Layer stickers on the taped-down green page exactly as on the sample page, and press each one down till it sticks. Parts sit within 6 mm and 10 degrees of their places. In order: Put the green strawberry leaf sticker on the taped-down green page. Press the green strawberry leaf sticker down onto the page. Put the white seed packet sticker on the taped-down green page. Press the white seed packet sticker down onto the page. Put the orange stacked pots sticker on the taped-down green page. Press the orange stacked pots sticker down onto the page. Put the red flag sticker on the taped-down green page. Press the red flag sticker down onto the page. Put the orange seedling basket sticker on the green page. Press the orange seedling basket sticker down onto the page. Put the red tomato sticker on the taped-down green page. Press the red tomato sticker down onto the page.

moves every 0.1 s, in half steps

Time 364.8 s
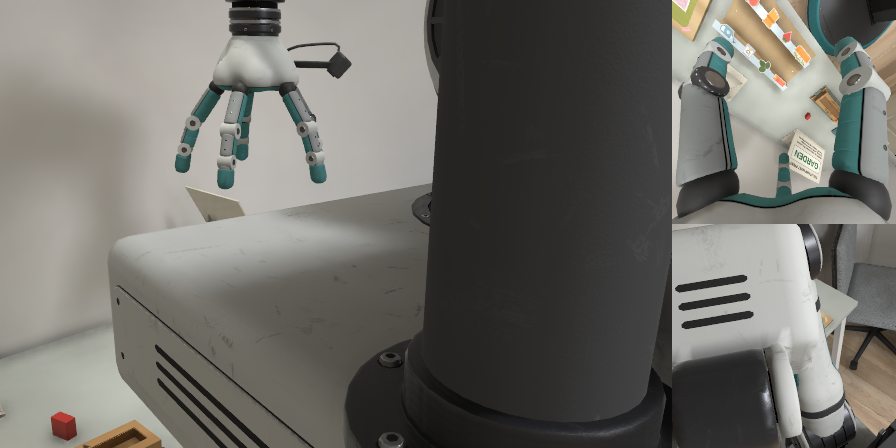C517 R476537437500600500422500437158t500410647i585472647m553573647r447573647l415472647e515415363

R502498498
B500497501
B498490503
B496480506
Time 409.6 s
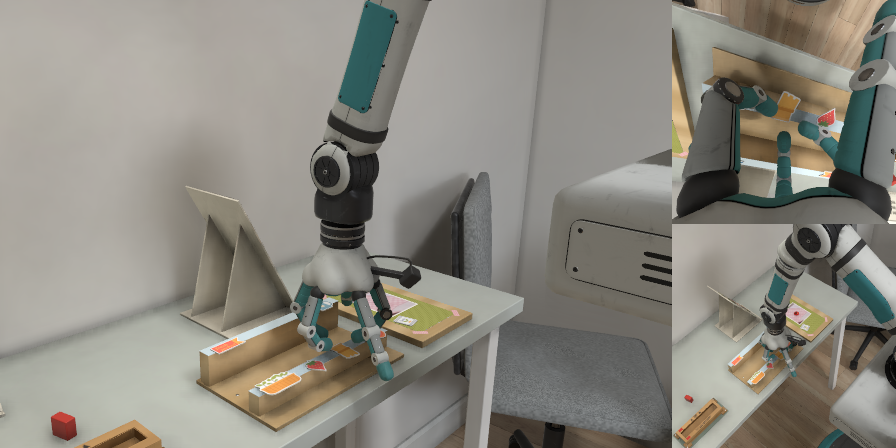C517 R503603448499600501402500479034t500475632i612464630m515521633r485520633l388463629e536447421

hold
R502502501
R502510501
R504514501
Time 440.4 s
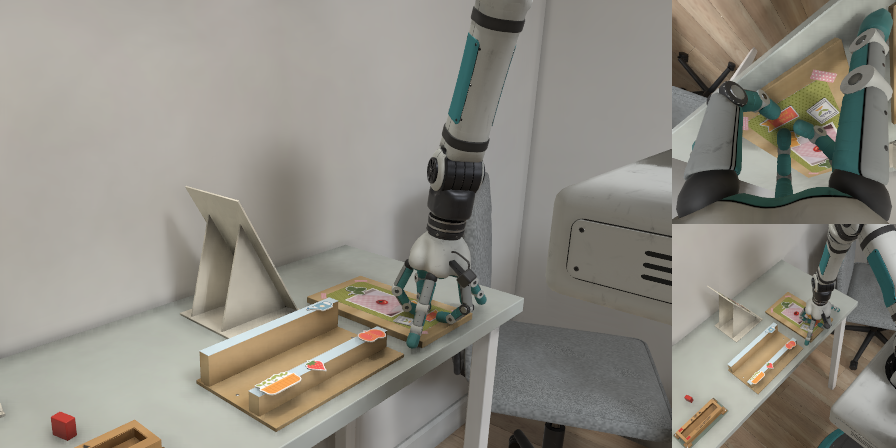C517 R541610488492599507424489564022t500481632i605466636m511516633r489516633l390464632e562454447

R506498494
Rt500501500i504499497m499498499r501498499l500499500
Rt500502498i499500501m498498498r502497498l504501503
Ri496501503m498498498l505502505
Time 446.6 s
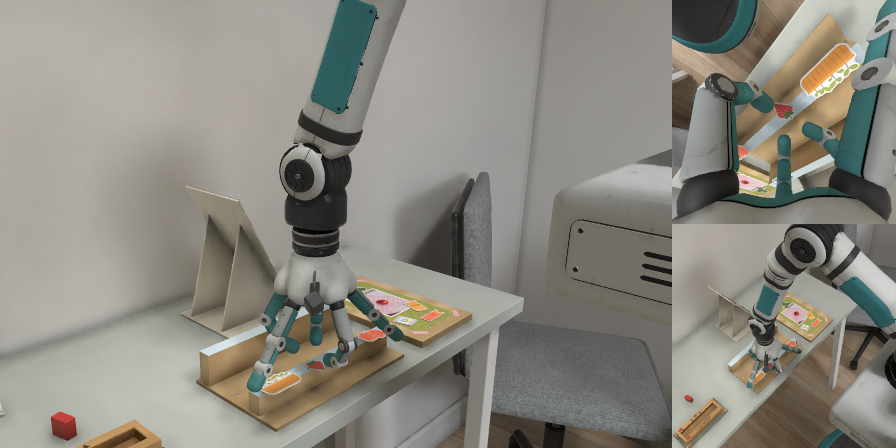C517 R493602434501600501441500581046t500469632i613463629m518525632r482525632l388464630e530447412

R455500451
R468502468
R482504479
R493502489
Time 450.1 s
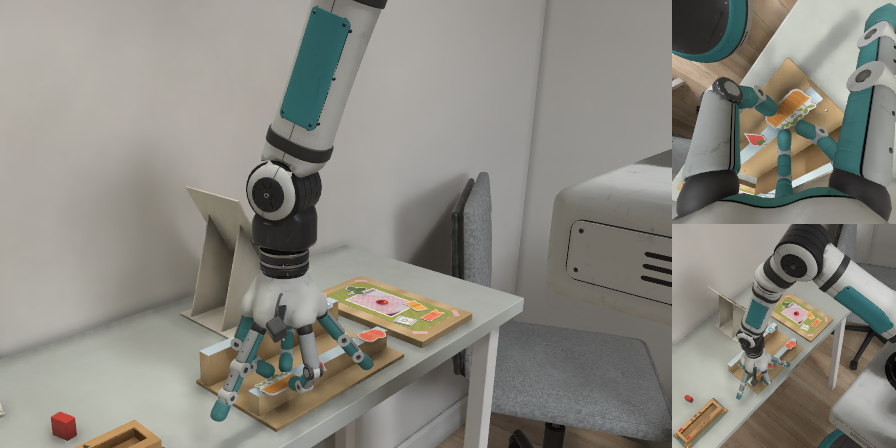C517 R485605427500600500442500581029t500475632i607465635m513518633r488517633l395466636e525450408

Ri497501502
hold
hold
R502496501m499497499l501500501
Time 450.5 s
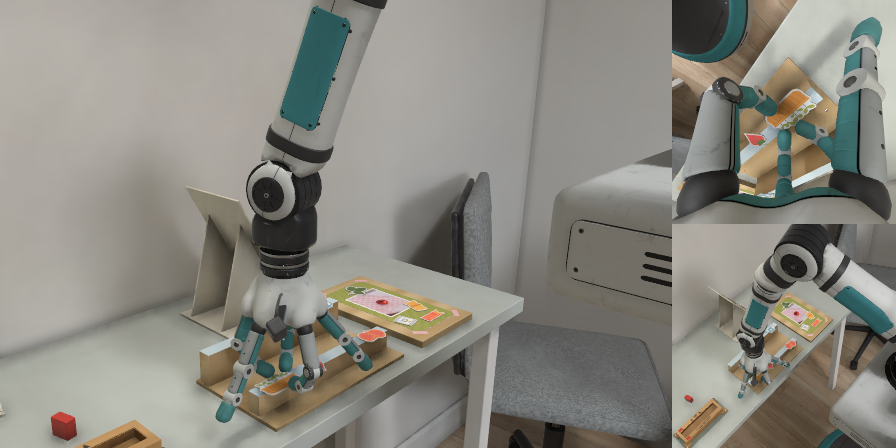C517 R485605427500600500442500581029t500475633i600468640m513518633r488517633l395466636e525450408

R502492501
R503488499
R503480499
R502472501
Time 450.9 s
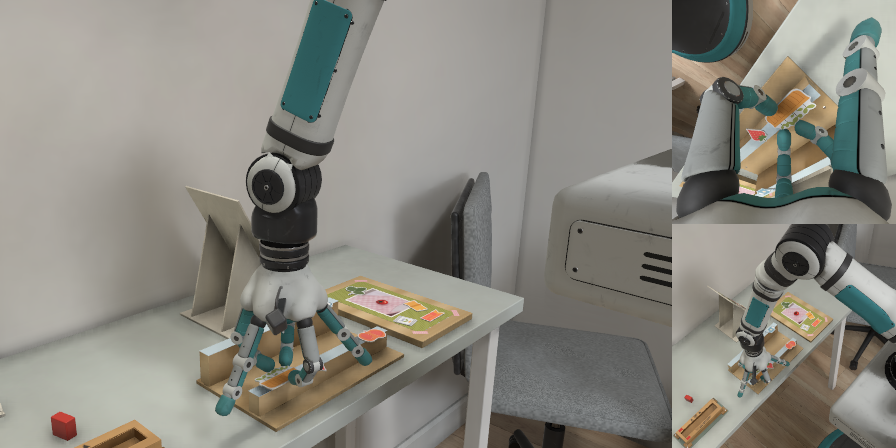C517 R485602427500600500442500581029t500474633i600468640m512518633r488517633l396466637e526449408

R502476501
hold
R502496501
hold
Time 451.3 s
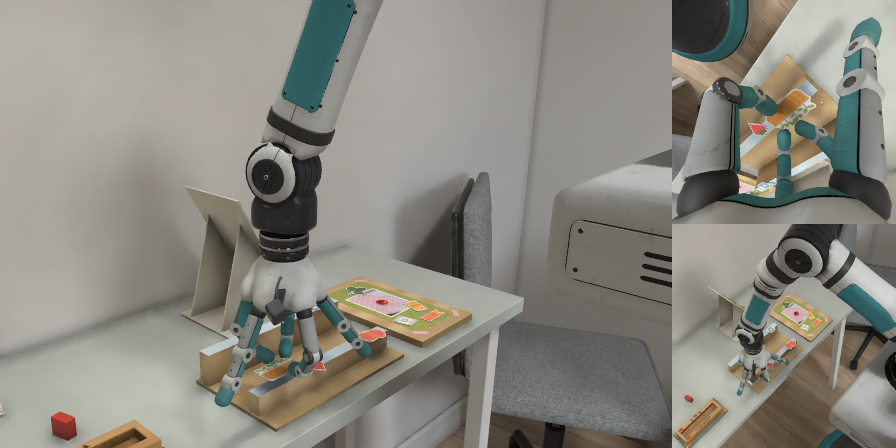C517 R485600427500600500442500581029t500474633i600468640m512518633r488517633l397466637e528447407

Rm500496498l499500499
R511496512t500502499i505498496m500497499
R525492532i506498495r500499499l498499498
R543492556i507498495m500498499l499500499
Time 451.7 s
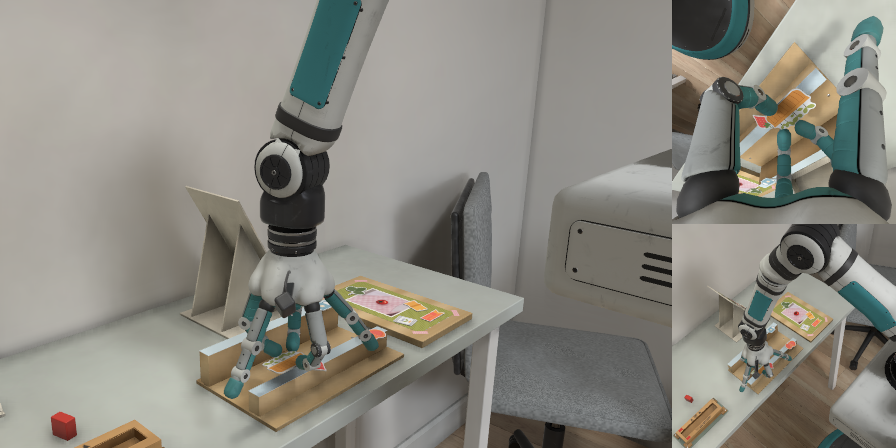C517 R488599431500600500442500581029t500474633i601467639m513517633r488517632l396466636e529446409

R555496577t500501499i507498494
R562498588i507498494m500499499
R565498591r499500500l499499499
R567498591500498500500i505498495l498499498
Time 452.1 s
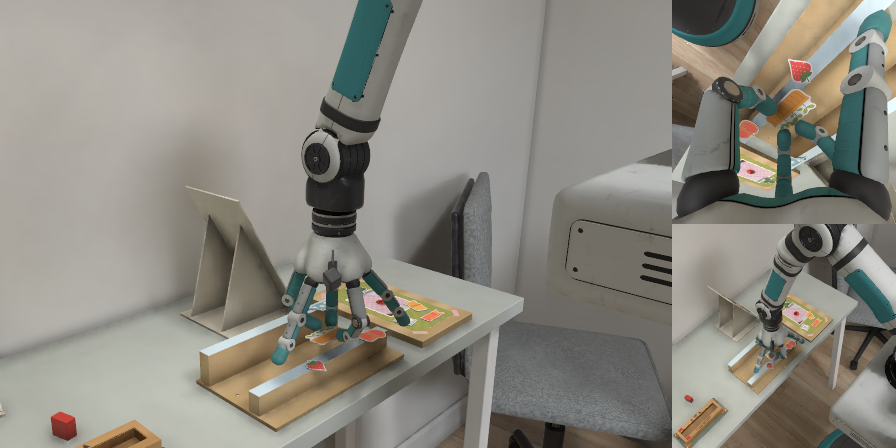C517 R501599451499600500442500581029t500474633i604467637m513518632r488517632l395466636e537445420

R567498591l497499498
R565498591i506498495m500499500l497499498
R565500589r501500500
R565500589l498499498
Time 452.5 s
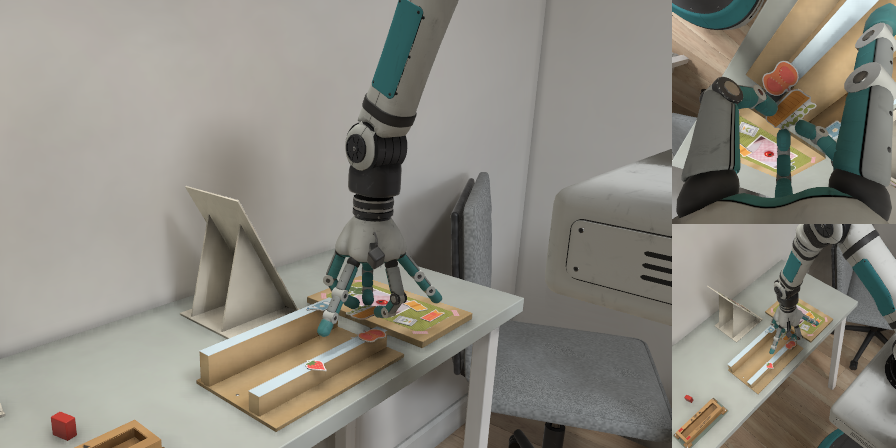C517 R515599471499600499441500581030t500474633i608465634m513518633r488517632l392465633e546447432

R565498591t500501500i503499497
R563502590
R562510588501500498500i502499498l498500498
R551522574
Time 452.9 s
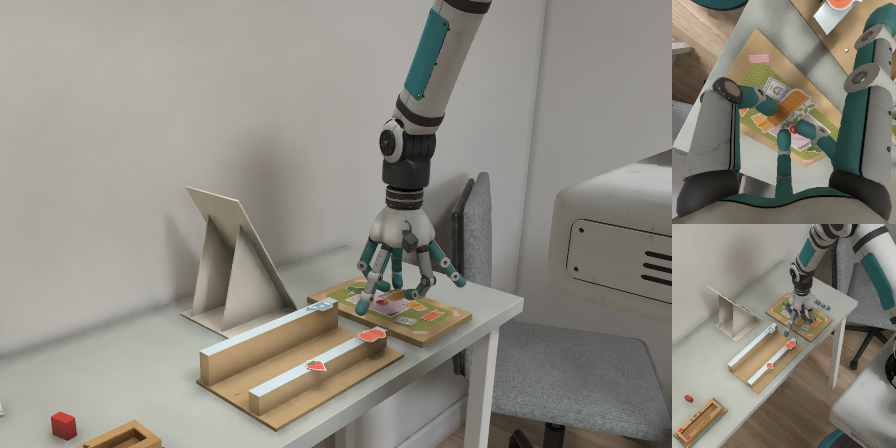C517 R529601490500600499441501581029t500475633i607465634m513518633r488517633l393465634e555451442

R537536548
R520538523
R506530508
R502518501
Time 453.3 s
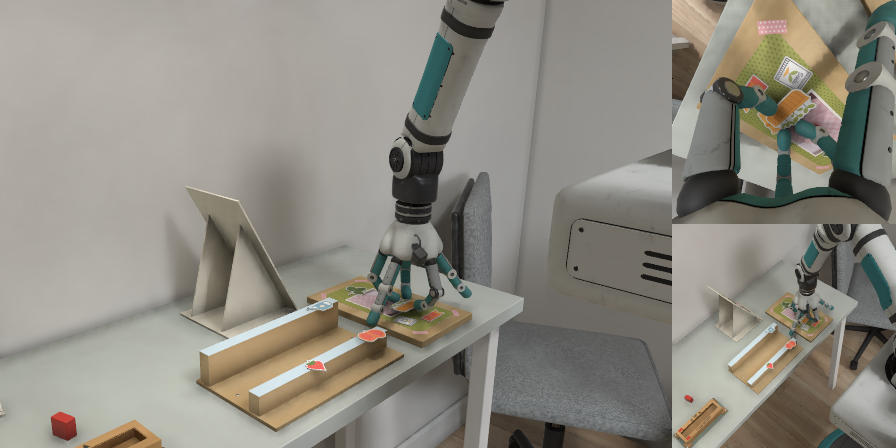C517 R532609496500600499441501581029t500475633i608465633m513518633r488517633l394466635e557459448

hold
hold
R501498498
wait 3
R499498497
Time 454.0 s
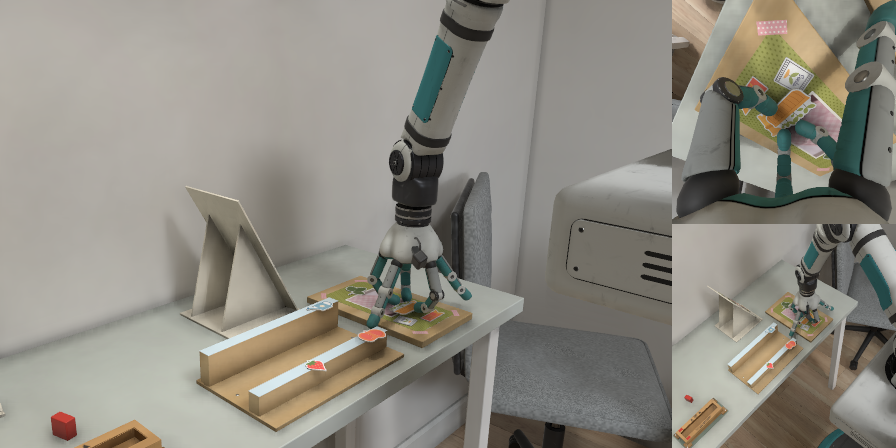C517 R532609495500600499441500581029t500475633i608465633m513518633r488517633l394466635e557460448

hold
hold
hold
R503502497502500501500
R505506497
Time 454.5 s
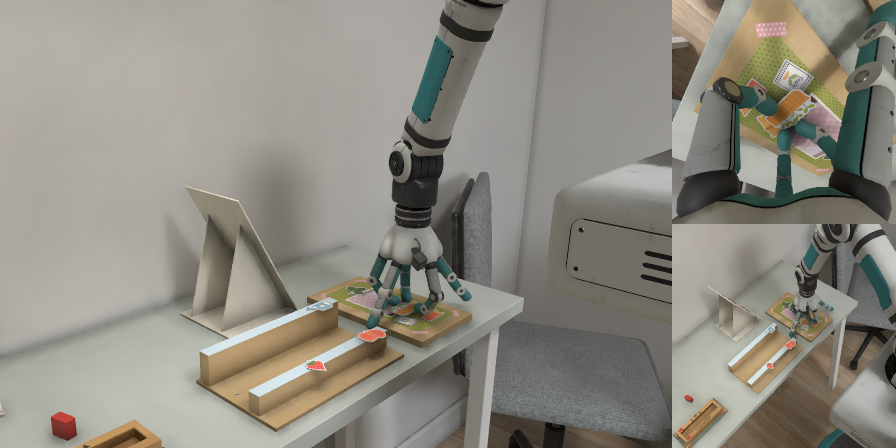C517 R532610495500600500441500581029t500475633i608465633m513518633r488517633l394466635e557460448

R504510499
R503512499
R503510499
hold
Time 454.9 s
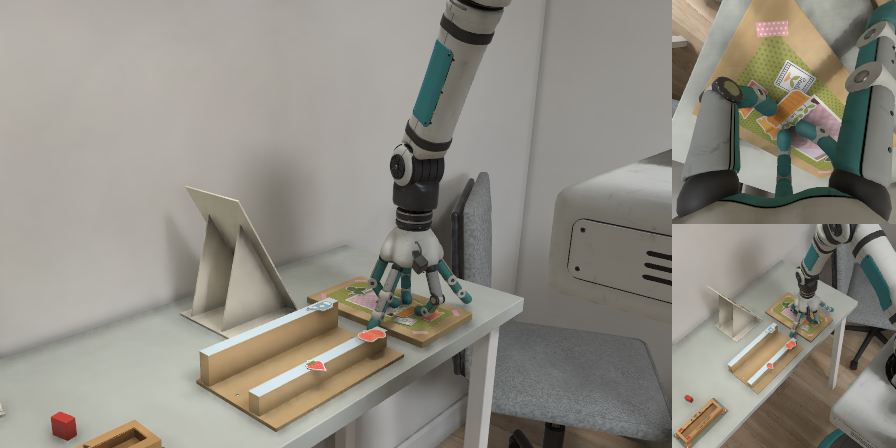C517 R533611495500600500441500581029t500474632i608465633m513517632r488517632l394466635e557461448

hold
Rt500501500i501500499l498499498
Rt500501500i501500500m500500501l499500500
Rt500499500m500501500r500501500
Ri501500499m501501500r499501500
Rt500498500i500500501m501502500r499502500l500500501
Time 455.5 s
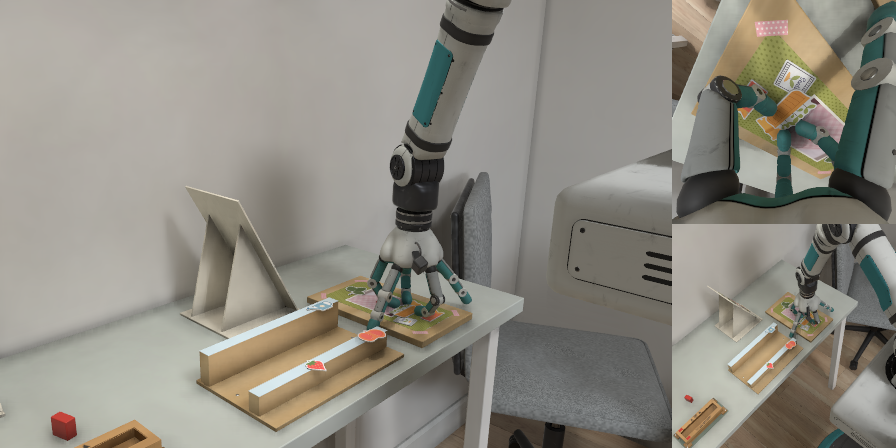C517 R533611495500600500441499581030t500474631i608465633m513518631r488517631l394466635e557461448

Rt500498501i498500502r498502501l502500502
Rt500496501i499500501m502503501r497504502l501500501
Rt500496502i500500499m503504501r496505503l500500499
Rt500496502i501500499r496506504l499500499
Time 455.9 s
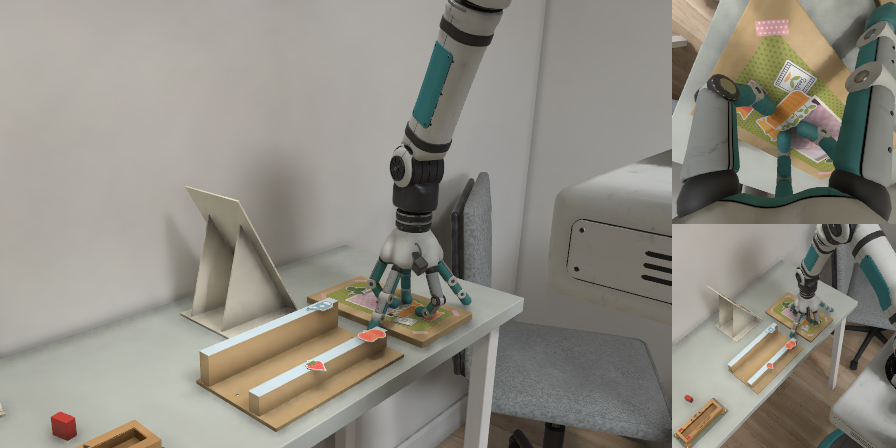C517 R533611495500600501441499581033t500472631i607465634m515519631r488517630l394466636e557461448

Rt500496502m503503502r496506504
R501502496i507498494m502504502r495507504l491497492
R501500496t500498502m501502501r496505503
R503498499t500500501i505498496m499500500r498502501l493498494
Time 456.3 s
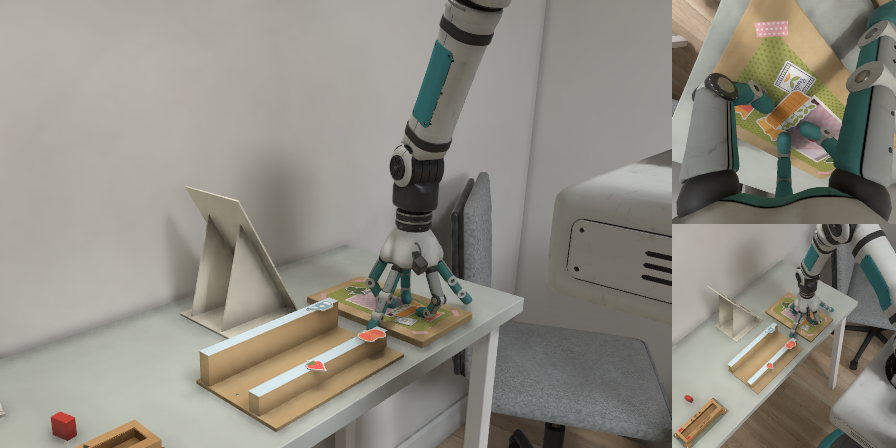C517 R532611495500600501441499581040t500469632i610464632m517523632r485521631l392465633e557461448

R503496499i499500500l499499499
R503494499i497501503l502500501
Ri495502504l502501502
Ri494502505m500499500l502501502
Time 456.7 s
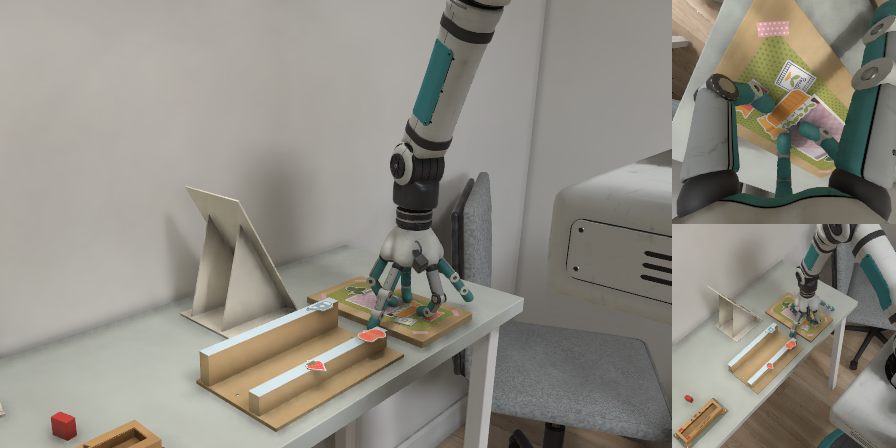C517 R533610495500600500441500581039t500470632i609465633m515522632r484521631l392465633e557460448

Rt500501500i504499496m501501501r499502501l495499496
Rt500499500m501500500r500501501
R501496498t500503498i503499497m499498499r501498499l498499498
R501492498t500502500i503499497m501501500r499501500l498499498
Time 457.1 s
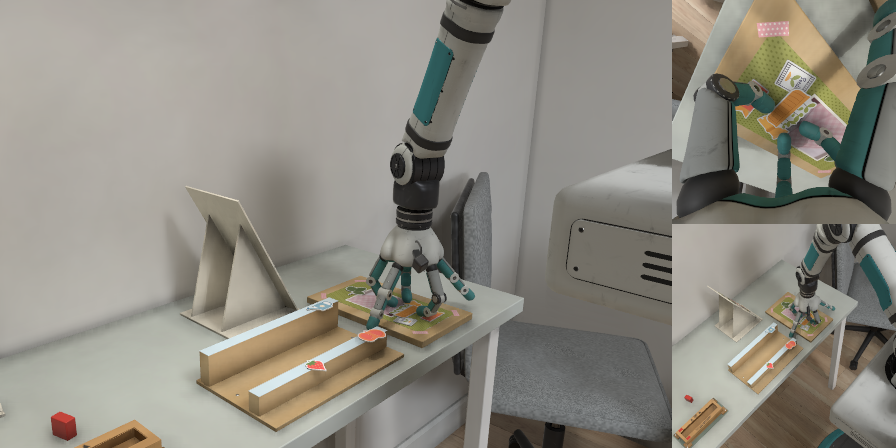C517 R533610495500600500441500581040t500470632i611464631m516521632r484522632l389464631e557460448

R497488484496506499500r499501501l498499498
R490490461491516497500m501502501
R487494451487518496500
R490498461488516498500
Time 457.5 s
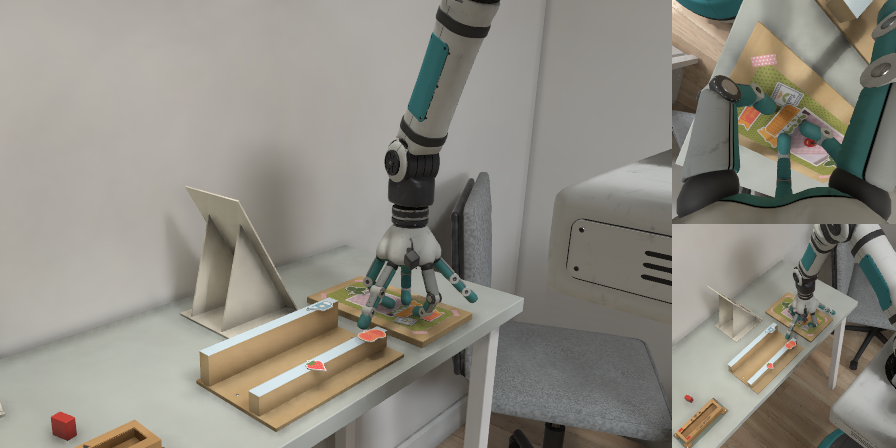C517 R531608488502600494449506586040t500472632i612464629m517523632r483523633l387463629e555458446

R495504477492510499500
R499512489
R501516496
R501516496
